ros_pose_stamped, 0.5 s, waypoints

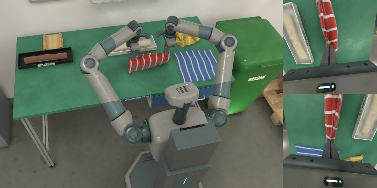R 613 -105 979, 10 0 -99, 99 0 10, 3. L 612 121 980, 11 0 -99, -99 -1 -11, 3. Base. Camera -575 408 2195, 58 -18 -80, -23 -97 5
right_pose: {position: {x: 0.6131, y: -0.1052, z: 0.9789}, orientation: {x: 0.706, y: 0.707, z: 0.035, w: 0.038}}
right_gripper: {position: 0.0031}
left_pose: {position: {x: 0.6115, y: 0.1208, z: 0.9797}, orientation: {x: -0.708, y: 0.704, z: -0.038, w: 0.038}}
left_gripper: {position: 0.0026}
base: {forward: 0.0000, left: 0.0000, turn_left: 0.000}

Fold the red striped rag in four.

right_pose: {position: {x: 0.5647, y: -0.1059, z: 0.9614}, orientation: {x: 0.701, y: 0.702, z: 0.091, w: 0.089}}
right_gripper: {position: 0.0000}
left_pose: {position: {x: 0.5633, y: 0.1213, z: 0.9619}, orientation: {x: -0.704, y: 0.699, z: -0.093, w: 0.090}}
left_gripper: {position: 0.0000}
base: {forward: 0.0001, left: 0.0002, turn_left: 0.000}
